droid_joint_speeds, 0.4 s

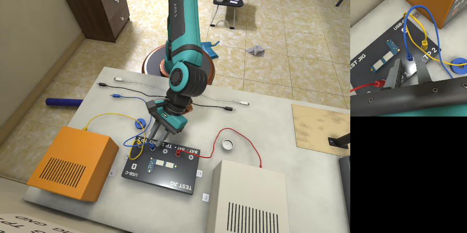R joints -17 8 104 -41 45 -110, 811 117 85, 56 -32 -76, -49 -87 0, 26. Camera 998 235 607, -48 -13 -87, -25 97 -1

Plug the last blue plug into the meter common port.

[-0.02, 0.00, -0.33, 0.25, 0.72, 0.23, 0.76]
